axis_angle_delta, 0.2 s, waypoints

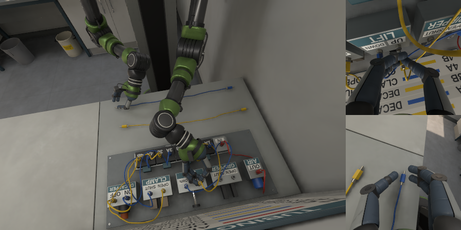R 336 -243 58, 0 -74 -67, -91 -28 30, 21, tips 0 -20 145, 12 18 146, -12 19 146. L 746 56 101, 70 13 -70, 12 95 29, 0, tips 0 4 143, 12 0 143, -12 -13 147. Base. Camera 813 -20 707, -48 4 -87, 17 98 -5

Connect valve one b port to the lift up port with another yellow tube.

right gripper: 2.1; thumb: 0.0 0.1 0.0; index: 0.0 0.0 0.0; middle: 0.0 0.0 0.0
left position: -0.1 0.1 -0.8; rotation: -0.52 0.55 -0.65 0.1; thumb: 0.0 -1.2 -0.6; index: 0.0 0.6 -0.3; middle: 0.0 1.8 -0.9
base: 0.0 0.0 0.0
